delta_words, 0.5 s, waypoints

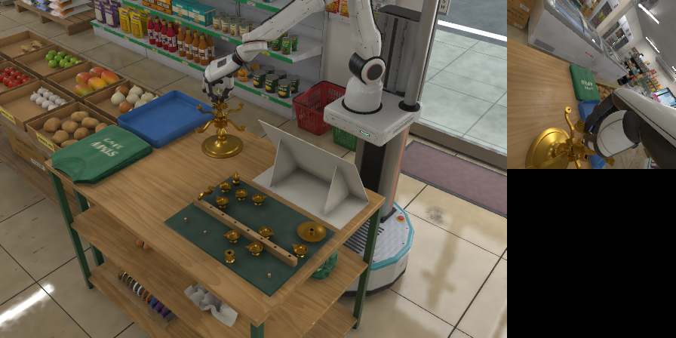R -147 956 1715, -4 97 25, -100 -4 -3, 2, tips 21 54 176, 33 78 178, 8 78 177, -14 61 79, -31 59 72. Base. Camera 2041, -1 61 79, 100 1 0

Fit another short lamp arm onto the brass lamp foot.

R right 1 down 7 near 1 ccw 1 close 2t502524491i497486495m500488494r500500500l501500500 B500500500
